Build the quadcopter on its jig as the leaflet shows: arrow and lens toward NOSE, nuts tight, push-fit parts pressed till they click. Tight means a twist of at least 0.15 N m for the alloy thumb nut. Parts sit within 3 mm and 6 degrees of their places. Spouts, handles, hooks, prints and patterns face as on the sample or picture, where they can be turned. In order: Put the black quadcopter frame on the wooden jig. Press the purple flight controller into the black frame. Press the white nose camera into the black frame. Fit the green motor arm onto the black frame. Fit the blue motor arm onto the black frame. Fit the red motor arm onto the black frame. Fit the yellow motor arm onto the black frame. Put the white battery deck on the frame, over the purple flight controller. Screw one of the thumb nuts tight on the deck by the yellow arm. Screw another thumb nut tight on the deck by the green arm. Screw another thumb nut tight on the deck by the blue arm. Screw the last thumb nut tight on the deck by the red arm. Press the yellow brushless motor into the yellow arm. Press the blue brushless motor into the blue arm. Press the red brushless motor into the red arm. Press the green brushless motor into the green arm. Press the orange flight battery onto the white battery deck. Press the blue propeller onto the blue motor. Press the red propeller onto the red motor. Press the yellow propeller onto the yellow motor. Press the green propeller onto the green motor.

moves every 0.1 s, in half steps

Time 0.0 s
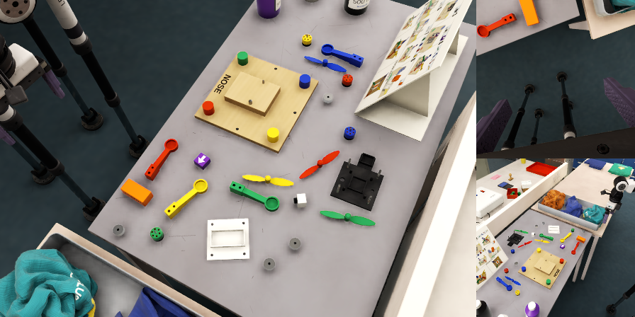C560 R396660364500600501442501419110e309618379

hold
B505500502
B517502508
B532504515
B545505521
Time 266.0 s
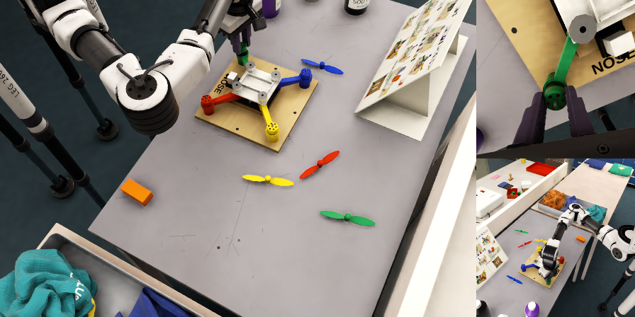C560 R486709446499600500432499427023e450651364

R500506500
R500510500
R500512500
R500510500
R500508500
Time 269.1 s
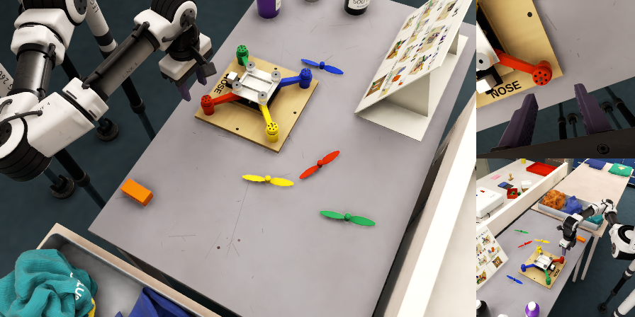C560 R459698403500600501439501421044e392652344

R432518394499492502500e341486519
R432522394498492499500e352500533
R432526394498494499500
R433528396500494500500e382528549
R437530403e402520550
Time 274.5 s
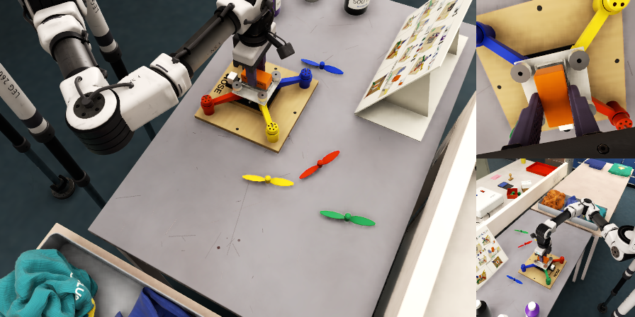C560 R495703417499600500452500412030e432647353

hold
R499504497502498501500
R499508497
R500512500
R500514500
R500514500
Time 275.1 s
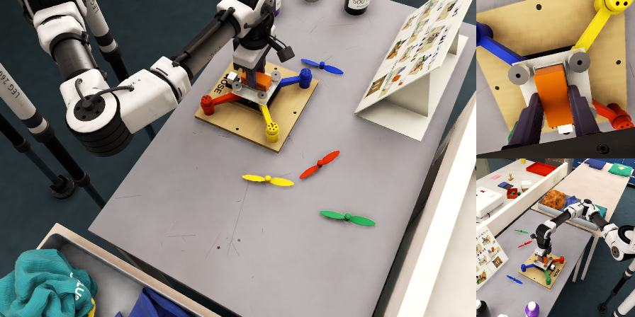C560 R495705417499600501453500412030e432649352

R500514500
hold
hold
R500520500
R500528500
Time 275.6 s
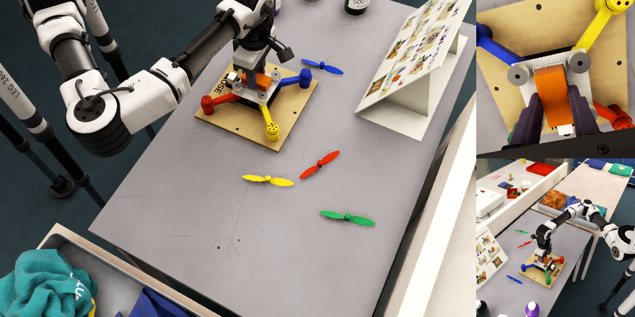C560 R495705417500600501453500412030e432649352

R500532500
R500530500
R500532500
hold
hold
R500516500
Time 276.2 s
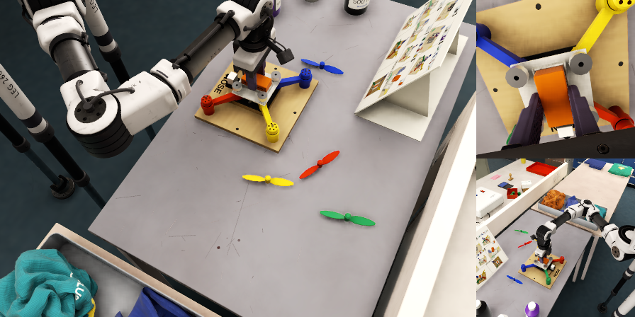C560 R495706417499600501453500412030e432650352

R500504500500500500510
R500502500
hold
hold
R500500500
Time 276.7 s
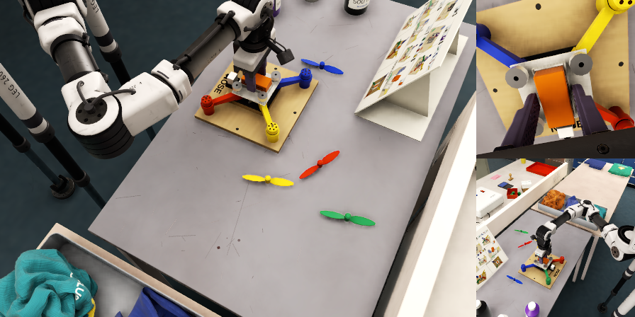C560 R495706417499600501453500412040e432650352

hold
R500496500
R500480500500498500500
R504462502500496500487
R519454511500484500500e521472512
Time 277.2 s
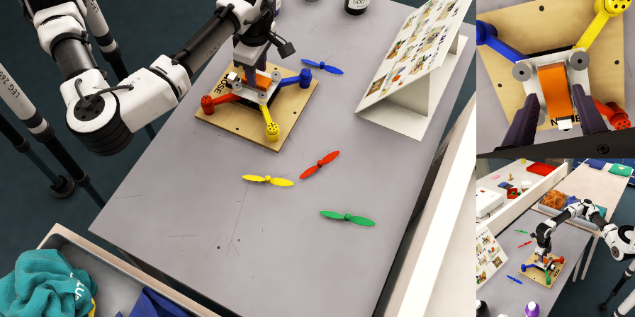C560 R496701417500600501455500410040e432648352

R536456521500468500500e540472523
R554468531500450500500e556486532
R564484538500434500500e565494541
R571498542500418500500
R575508543500408500500
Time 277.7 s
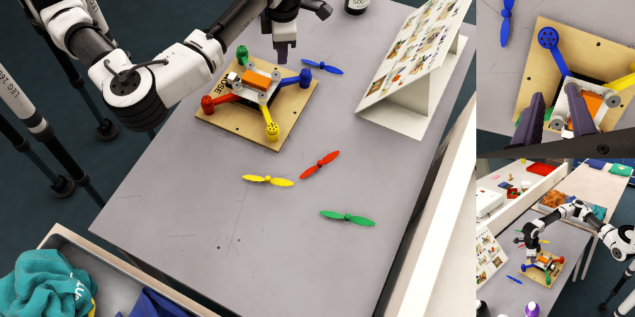C560 R512696426499600501513501401027e447645361

R577518547500402500500e567512555
R577526547499402497500e564514558
R573540543499410497500e557522557
R566554537501422498500e548524553
R556560532501442498500
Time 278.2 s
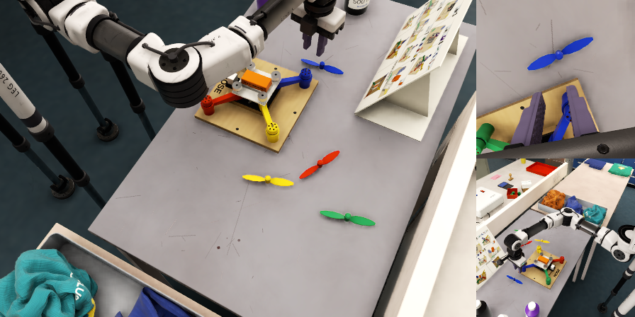C560 R531706438498600500581502441027e463650377

R546554525501460498500
R530544516498474499500
R515536509498486499500
R507520503
R502506501501500498500
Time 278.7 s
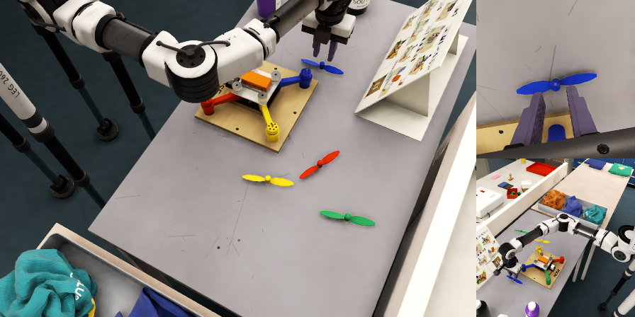C560 R537715441499600499590501456027e468655383

R500500500
hold
R500502500
R500514500
R500526500
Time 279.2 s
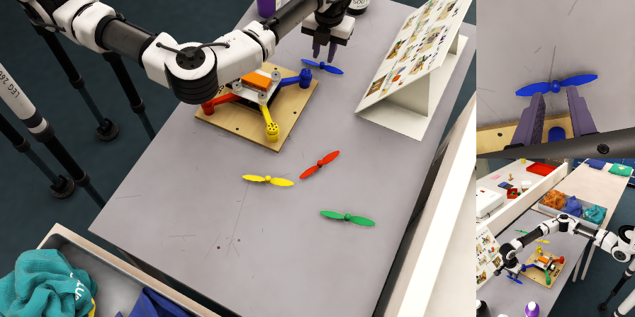C560 R537717441499600500590501456027e468656383

R500530500
R500526500
R500522500e498504499
R501518498
hold
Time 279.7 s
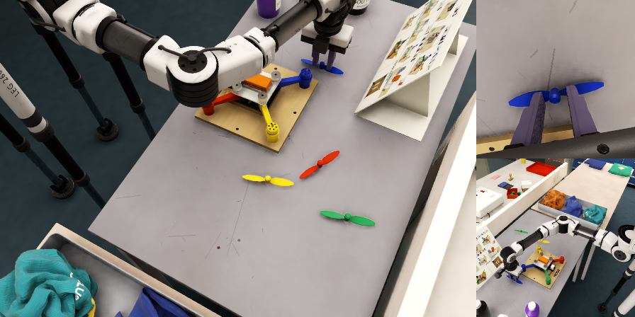C560 R537723441499600500590501456027e468659383

R500504500
R500500500500500500473
hold
hold
hold
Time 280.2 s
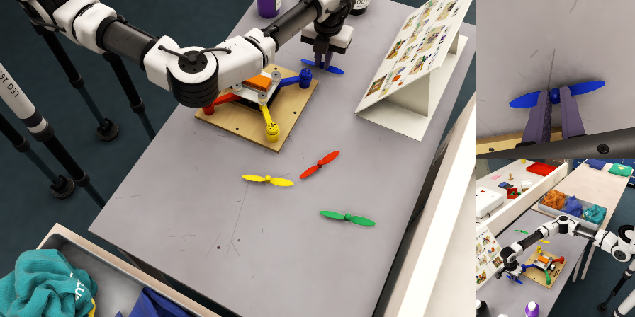C560 R537723441499600500590501456011e468659383

hold
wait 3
R500482500500498500500
R497460497500494500500
R486440483500478500500
R473432468500462500500
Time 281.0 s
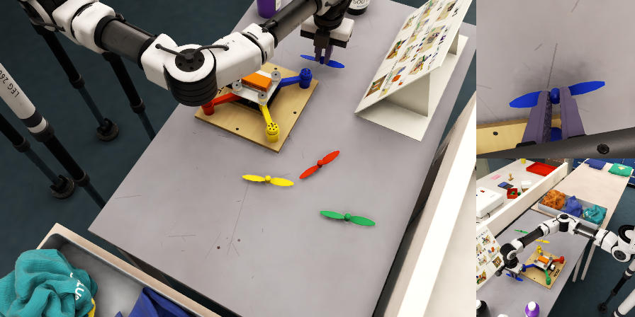C560 R536716439499600500593501463011e467656381

R467426456500444500500
R463432452499430502500
R462452449499430502500e462466458
R464476455501440503500
R477502469500464500500
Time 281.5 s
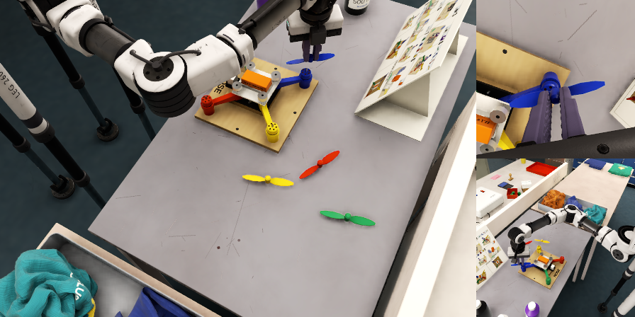C560 R526701427499600500598501519011e457648370

R491520485500484500500
R498520495
hold
hold
hold
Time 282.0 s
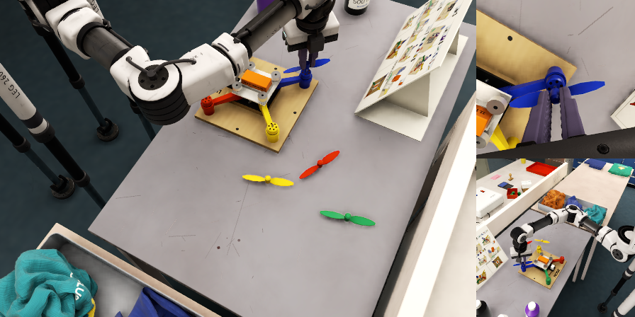C560 R525704425499600500597501526011e456650368

R499504502
R499508502
R500512500
R500516500
R500514500
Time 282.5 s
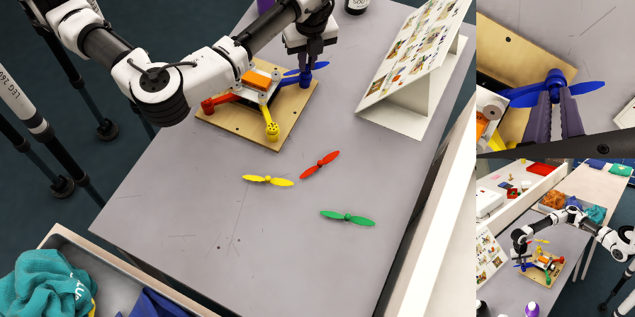C560 R525707425499600500597501526011e455652368

R500510500
hold
R500504500
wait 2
R500516500
R501528498
R501538498
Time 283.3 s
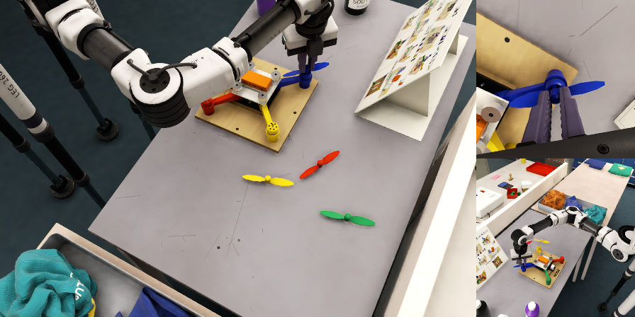C560 R525707425499600500597501526011e456653368

R501548498e498518499
Re498516499
hold
R501548498
hold
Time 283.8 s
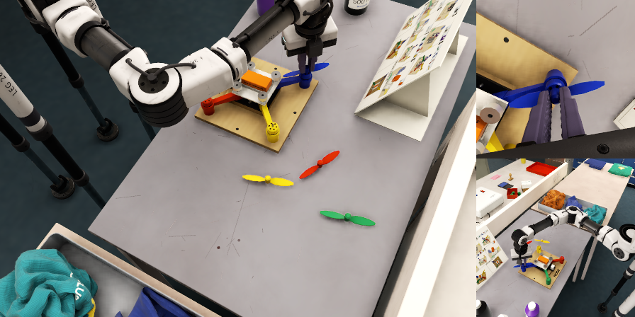C560 R525708425500600500597500526011e455653368

R501544498
R500524500
R498506499499500502510
R498502499
hold
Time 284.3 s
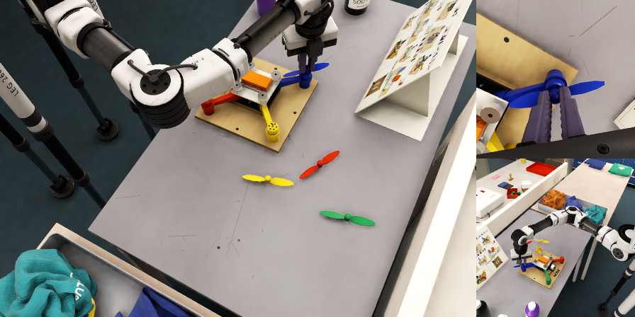C560 R525707425500600500597500526011e455653368

R500502500
hold
hold
hold
hold
R498498499
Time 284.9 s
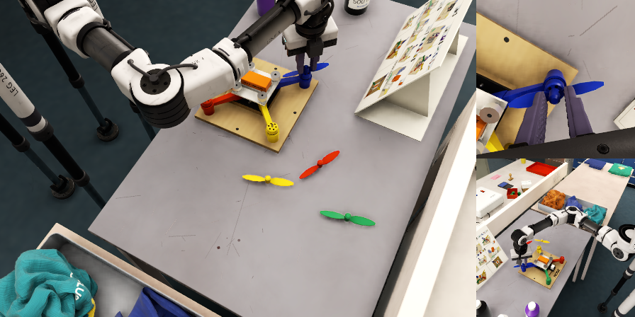C560 R525707425499600500597501526021e455653368

R500480500
R503460495500496500505
R504454469500492500500
R505464436500490500500e473480477
R509486405502486501500e465486471
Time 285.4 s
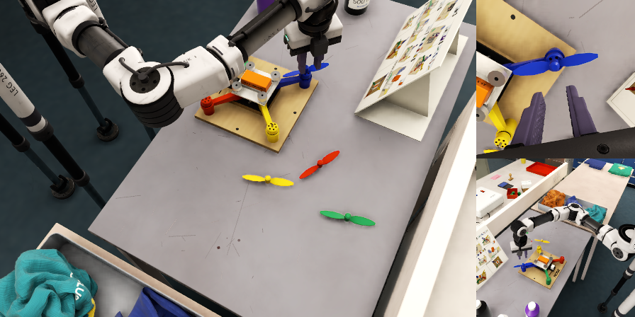C560 R526699416499600500595501532026e453649366

R509508385500480500500e460500466
R511524377500476500500e458514467
R511530377500474500500e464516472
R510538383500476500500e472518478
R509536394498480499500e480512486
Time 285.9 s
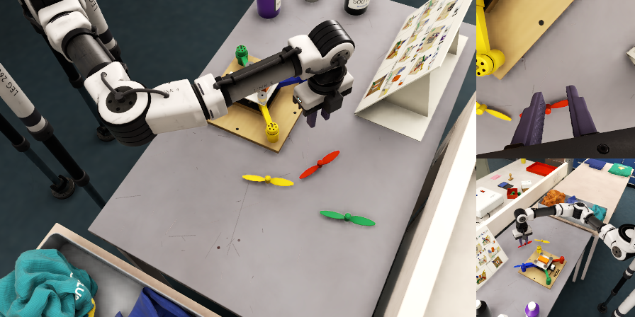C560 R528706384499600501586501551026e443651358

R506536410498484499500
R506536430498488499500
R504536453500494500500
R501532474500496500500
R501518487
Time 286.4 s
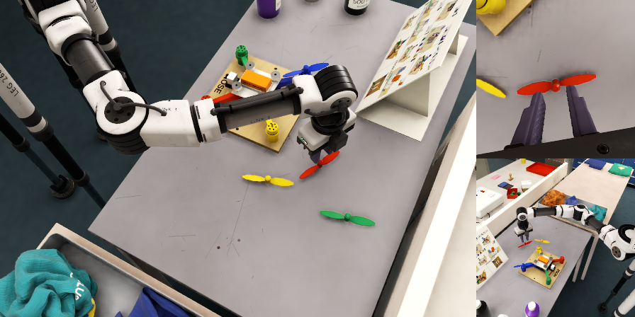C560 R529715370499600501581501558026e441656357

hold
hold
hold
R500514500
R500526500
R500530500
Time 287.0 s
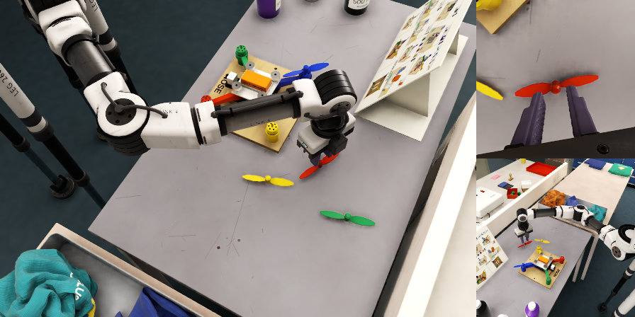C560 R529718370499600501581501558026e440658357

R500528500
R500524500e502502501
R500518500e502502501
hold
hold
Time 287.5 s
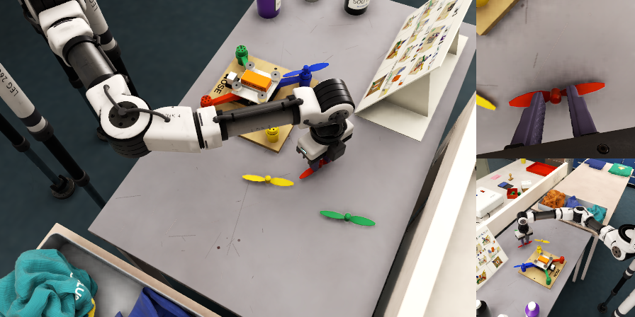C560 R529723370499600500581501558026e441660357

hold
R500500500500500500473
hold
hold
hold
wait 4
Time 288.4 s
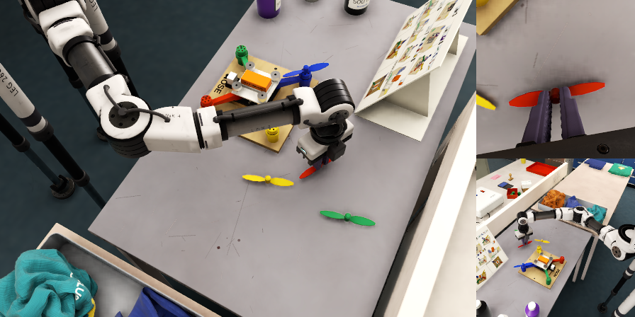C560 R529723370499600500581501558011e441660357

R497482501
R494462504500498500500
R479446512500500500500
R460440525500504500500
R439432538500508500500
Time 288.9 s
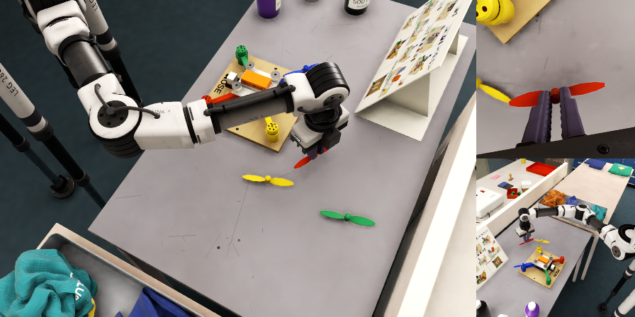C560 R525713373499600500582500558011e437656355

R423428548500510500500e445464470
R412430552502512501500
R406438556501514503500
R400460559501518503500e443480480
R394482563501518503500e437488480
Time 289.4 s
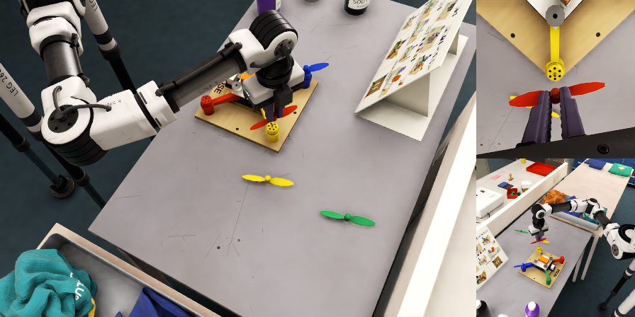C560 R502696387500600500588500547011e421648348

R390496566502518501500e439496485
R392504567502518501500e444502487
R399510561501516503500e450506488
R409510555501514503500e461506493
R424520546502512501500e467512496
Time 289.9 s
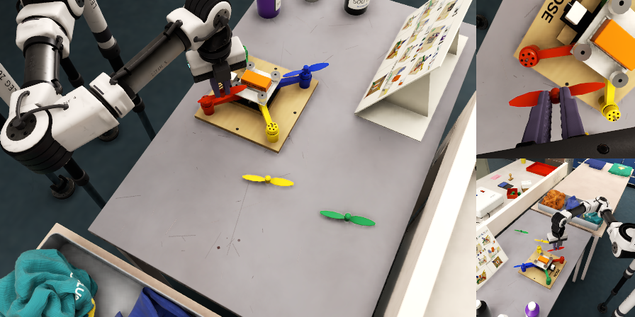C560 R474696403500600500594500533011e406648345

R441526537502508501500e475510497
R466528522e486512498
R487530509e495514497
R497520501e498508499
Re500502500
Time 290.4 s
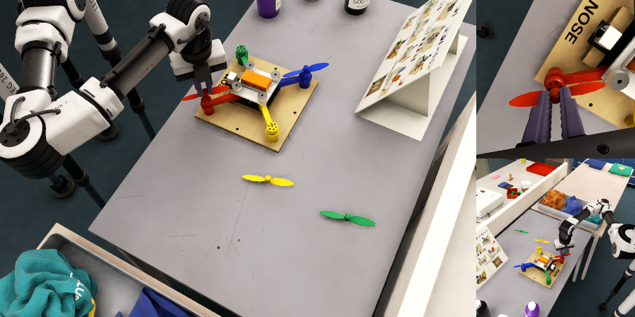C560 R466703408500600501596500530011e402651344

hold
hold
R500502500
R500506500
R500512500
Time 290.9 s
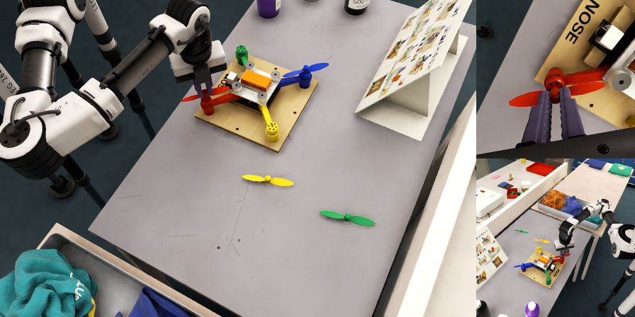C560 R466704408500600501596500530011e402652344

R500516500
R500516500
R500512500
hold
hold
R500512500
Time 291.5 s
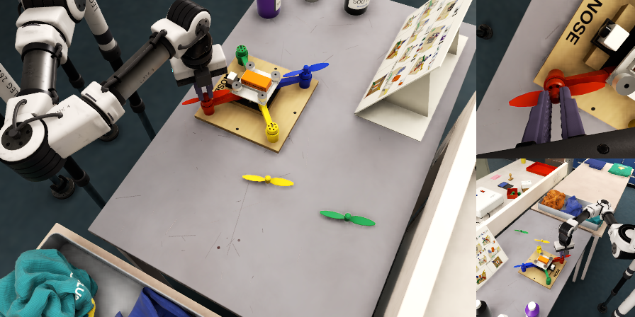C560 R466706408500600501596500530011e402653344

R500520500
R500528500
R500534500
hold
hold
R500516500
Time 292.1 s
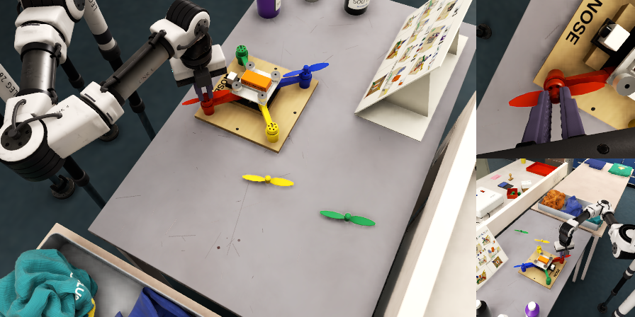C560 R466706408500600501596499530011e402654344

R500504500501500503510
R500500500
hold
hold
hold
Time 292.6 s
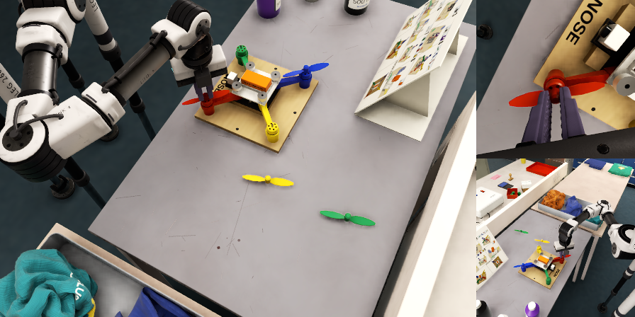C560 R466706408500600501596500530011e402654344

hold
hold
hold
R500496500
R500478500500498500500
R504460495500498500505
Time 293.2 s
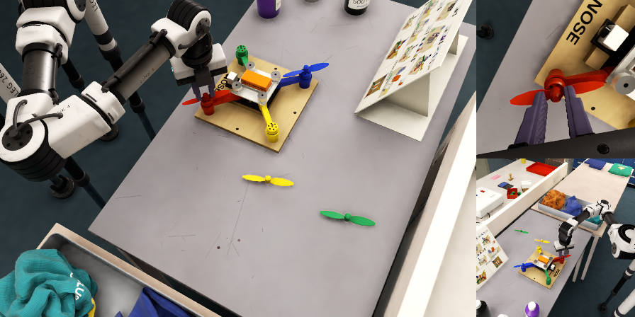C560 R466704408499600501595500530021e402653344

R520458472500504500500
R541466444500514500500e492480498
R559488419500524500500e494486499
R570510405500530500500e503502499
R576524398500534500500e513514501
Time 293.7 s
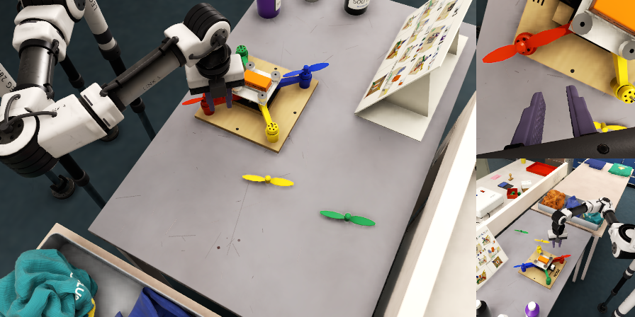C560 R478699392499600501599501515026e402650344

R576530397498534499500e520510500
R572536401498534499500e523510502
R566536409498530499500
R555538424498522499500
R544538439498516499500
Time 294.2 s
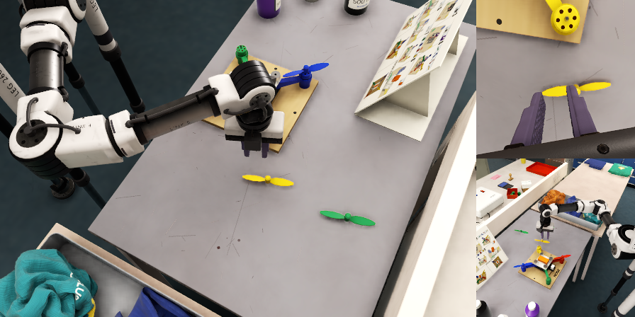C560 R496708367499600501599502487026e409654345

R530536459499510497500
R519534478499506497500
R509520491
hold
hold
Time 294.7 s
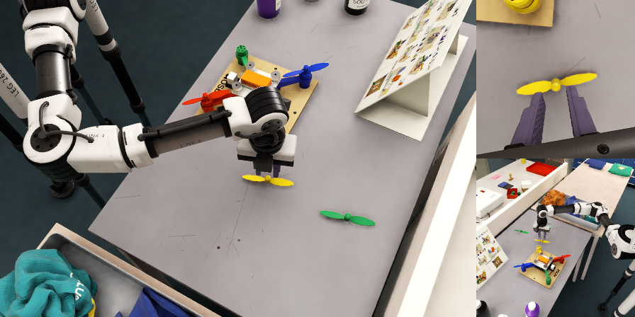C560 R500715361499600501598501482026e411657346

hold
R500514500
R500526500e502504501
R500532500
R500528500
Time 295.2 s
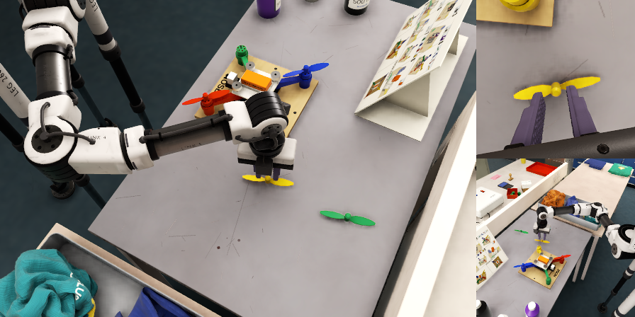C560 R500719361499600501598501482026e411658346

R500524500
R500516500
R500508500
hold
hold
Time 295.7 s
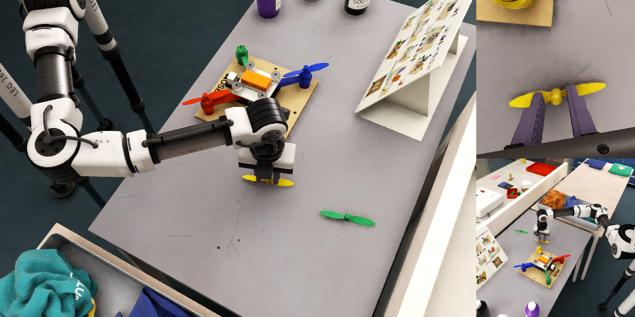C560 R500723361500600501598501482026e411661346

R500500500500500500473
hold
hold
hold
hold
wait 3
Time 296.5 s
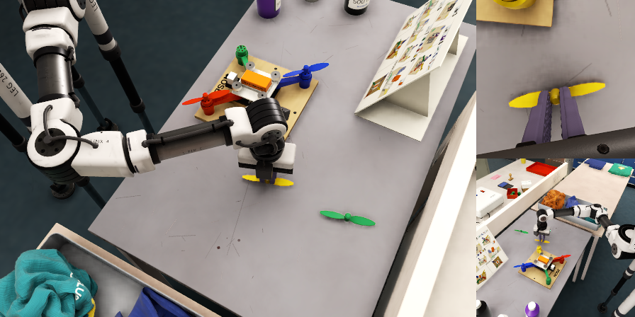C560 R500723361500600501598501482011e411661346

R500482500
R500460504500502500500
R502444523500518500500
R506440540499538502500
R509440553499560502500e521468503
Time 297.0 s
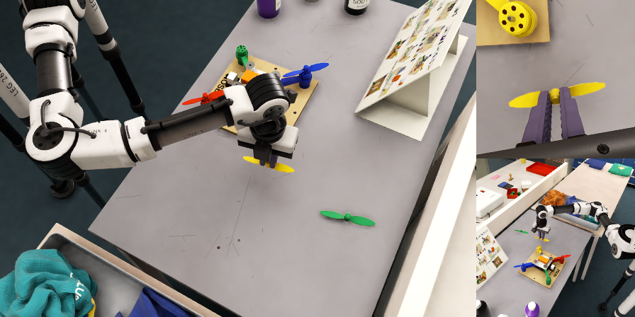C560 R501711367499600500593501463011e413656346

R509442561500576500500
R509446566500586500500e528472506
R511454567502588501500
R511474562502578501500e529482509
R509498553500562500500
